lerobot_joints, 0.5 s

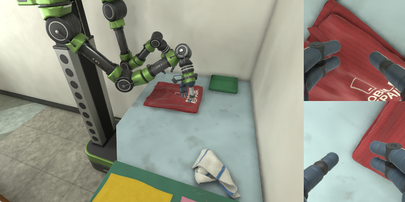R joints -20 34 88 -39 -103 -124, 645 -90 133, 0 0 -100, -63 78 0, 40, tips 0 -29 146, 12 28 147, -12 28 146. L joints -12 2 135 -28 -104 -150, 449 195 124, 0 0 -100, 84 54 0, 36, tips 0 28 145, 12 -26 147, -12 -26 147. Torso joints 558. Base. Camera 774 -838 676, -33 73 -60, 93 37 -6
{"right_j1.pos": -19.8, "right_j2.pos": 33.8, "right_j3.pos": 88.0, "right_j4.pos": -38.9, "right_j5.pos": -103.0, "right_j6.pos": -124.4, "right_grip.pos": 32, "right_thumb_x.pos": 0.0, "right_thumb_y.pos": -29.2, "right_thumb_z.pos": 145.8, "right_index_x.pos": 11.5, "right_index_y.pos": 27.7, "right_index_z.pos": 146.6, "right_middle_x.pos": -11.5, "right_middle_y.pos": 28.0, "right_middle_z.pos": 146.4, "left_j1.pos": -11.9, "left_j2.pos": 1.7, "left_j3.pos": 134.7, "left_j4.pos": -27.6, "left_j5.pos": -103.5, "left_j6.pos": -150.1, "left_grip.pos": 29, "left_thumb_x.pos": 0.0, "left_thumb_y.pos": 27.6, "left_thumb_z.pos": 145.3, "left_index_x.pos": 11.5, "left_index_y.pos": -26.0, "left_index_z.pos": 146.5, "left_middle_x.pos": -11.5, "left_middle_y.pos": -25.7, "left_middle_z.pos": 146.8, "t1.pos": 557.9, "forward.pos": 0.0, "left.pos": 0.0, "turn_left.pos": 0.0}

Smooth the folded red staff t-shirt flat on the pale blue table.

{"right_j1.pos": -28.3, "right_j2.pos": 35.0, "right_j3.pos": 81.9, "right_j4.pos": -33.8, "right_j5.pos": -93.1, "right_j6.pos": -129.6, "right_grip.pos": 32, "right_thumb_x.pos": 0.0, "right_thumb_y.pos": -29.1, "right_thumb_z.pos": 145.9, "right_index_x.pos": 11.5, "right_index_y.pos": 27.5, "right_index_z.pos": 146.7, "right_middle_x.pos": -11.5, "right_middle_y.pos": 28.1, "right_middle_z.pos": 146.4, "left_j1.pos": -12.9, "left_j2.pos": -7.0, "left_j3.pos": 139.5, "left_j4.pos": -25.0, "left_j5.pos": -98.9, "left_j6.pos": -150.9, "left_grip.pos": 29, "left_thumb_x.pos": 0.0, "left_thumb_y.pos": 27.8, "left_thumb_z.pos": 145.4, "left_index_x.pos": 11.5, "left_index_y.pos": -26.1, "left_index_z.pos": 146.6, "left_middle_x.pos": -11.5, "left_middle_y.pos": -26.4, "left_middle_z.pos": 147.2, "t1.pos": 558.0, "forward.pos": 0.0, "left.pos": 0.2, "turn_left.pos": 0.0}
